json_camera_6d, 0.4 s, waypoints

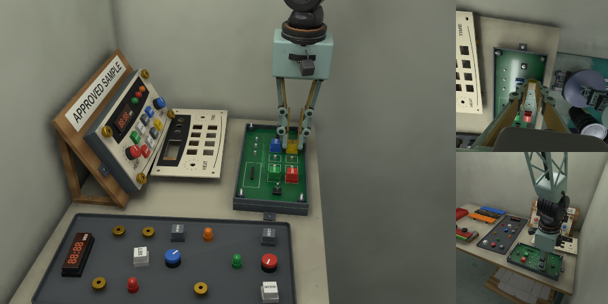R 150 -35 1038, -1 83 55, 99 7 -10, 20. Base. Camera 604, 0 -83 -56
{"arm": {"position": [0.150, -0.035, 1.038], "rotation": [0.125, -0.547, 0.828, 0.992, 0.074, -0.100], "gripper": 0.020}, "base": [0.000, 0.000, 0.000]}

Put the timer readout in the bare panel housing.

{"arm": {"position": [0.150, -0.038, 1.035], "rotation": [0.123, -0.551, 0.825, 0.992, 0.073, -0.100], "gripper": 0.035}, "base": [0.000, 0.000, 0.000]}
